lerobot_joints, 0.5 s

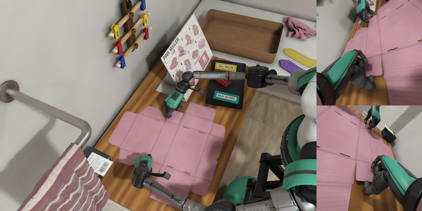R joints 60 27 -55 47 95 -62 -69, 614 -167 10, 3 8 -100, 35 93 8, 29, tips 17 16 108, 16 77 107, 6 43 74, -10 40 66, -21 39 60. L joints 59 28 -53 48 93 -63 -69, 612 175 8, 2 -6 -100, -35 93 -7, 29, tips 16 -16 108, 16 -77 107, 6 -43 74, -10 -40 66, -21 -39 59. Torso joints 295. Base. Camera 323 652 1195, 26 -56 -79, -93 -38 -4
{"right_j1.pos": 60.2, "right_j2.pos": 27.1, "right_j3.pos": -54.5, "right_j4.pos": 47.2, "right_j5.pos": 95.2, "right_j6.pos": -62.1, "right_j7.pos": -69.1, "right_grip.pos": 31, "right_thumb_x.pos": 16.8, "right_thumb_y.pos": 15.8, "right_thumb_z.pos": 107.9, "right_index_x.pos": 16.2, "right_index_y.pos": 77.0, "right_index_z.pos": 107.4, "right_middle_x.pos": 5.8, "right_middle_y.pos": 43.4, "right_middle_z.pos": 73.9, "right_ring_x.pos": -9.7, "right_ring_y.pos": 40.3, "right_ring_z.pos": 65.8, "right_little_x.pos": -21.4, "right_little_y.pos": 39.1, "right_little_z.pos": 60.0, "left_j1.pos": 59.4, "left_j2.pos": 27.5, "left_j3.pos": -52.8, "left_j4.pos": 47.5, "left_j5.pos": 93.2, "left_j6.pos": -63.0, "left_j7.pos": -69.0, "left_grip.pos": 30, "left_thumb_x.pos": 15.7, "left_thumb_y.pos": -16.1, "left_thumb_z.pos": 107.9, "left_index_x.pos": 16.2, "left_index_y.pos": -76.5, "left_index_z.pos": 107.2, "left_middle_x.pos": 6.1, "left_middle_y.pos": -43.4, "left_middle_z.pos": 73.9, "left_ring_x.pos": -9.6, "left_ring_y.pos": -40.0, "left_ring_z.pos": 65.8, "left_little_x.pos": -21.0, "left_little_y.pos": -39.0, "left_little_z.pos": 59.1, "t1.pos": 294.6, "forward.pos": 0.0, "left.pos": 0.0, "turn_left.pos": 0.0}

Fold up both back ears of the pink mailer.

{"right_j1.pos": 61.0, "right_j2.pos": 29.7, "right_j3.pos": -56.4, "right_j4.pos": 59.1, "right_j5.pos": 89.5, "right_j6.pos": -57.0, "right_j7.pos": -49.6, "right_grip.pos": 22, "right_thumb_x.pos": 20.2, "right_thumb_y.pos": 22.4, "right_thumb_z.pos": 103.3, "right_index_x.pos": 16.2, "right_index_y.pos": 77.4, "right_index_z.pos": 107.9, "right_middle_x.pos": 5.8, "right_middle_y.pos": 43.3, "right_middle_z.pos": 73.8, "right_ring_x.pos": -9.8, "right_ring_y.pos": 40.4, "right_ring_z.pos": 66.4, "right_little_x.pos": -21.2, "right_little_y.pos": 39.1, "right_little_z.pos": 60.2, "left_j1.pos": 60.0, "left_j2.pos": 30.0, "left_j3.pos": -54.5, "left_j4.pos": 59.4, "left_j5.pos": 87.7, "left_j6.pos": -58.5, "left_j7.pos": -50.2, "left_grip.pos": 22, "left_thumb_x.pos": 18.7, "left_thumb_y.pos": -23.2, "left_thumb_z.pos": 102.8, "left_index_x.pos": 16.2, "left_index_y.pos": -76.7, "left_index_z.pos": 107.3, "left_middle_x.pos": 6.0, "left_middle_y.pos": -43.3, "left_middle_z.pos": 73.8, "left_ring_x.pos": -9.7, "left_ring_y.pos": -40.1, "left_ring_z.pos": 66.3, "left_little_x.pos": -20.9, "left_little_y.pos": -39.0, "left_little_z.pos": 59.1, "t1.pos": 294.3, "forward.pos": -0.1, "left.pos": -0.1, "turn_left.pos": 0.0}
